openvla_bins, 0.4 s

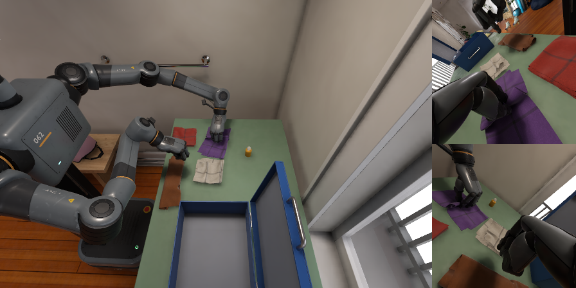R -147 54 908, 15 66 74, 99 -4 -17, 0, tips 24 44 81, 24 48 124, 6 44 75, -13 40 67. L -3 -26 1086, 3 65 75, 17 -75 64, 0, tips 16 -34 125, 24 -51 125, 6 -52 125, -13 -48 121. Base. Camera 825, -2 -65 -76

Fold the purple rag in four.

128 128 128 128 128 128 0 128 128 128 128 128 128 128 128 128 128 128 128 127 121 121 128 128 128 0 128 128 128 128 128 128 128 128 128 128 128 128 128 128 128
